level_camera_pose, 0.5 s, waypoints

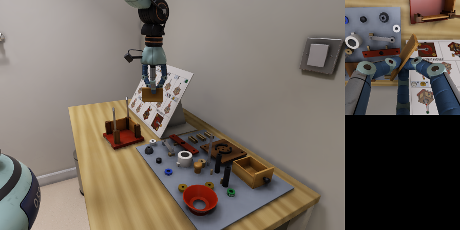R -62 203 724, -1 100 1, 1 -1 100, 1, tips 0 -11 147, 5 5 145, -6 5 145. Base. Camera 428, 1 39 92, 100 -3 0
R485551431499600501501499600001t500500500i500500500m500500500 B500500500

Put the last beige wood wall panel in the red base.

R462552430498600501447499585004t500518490i484489487m516489488
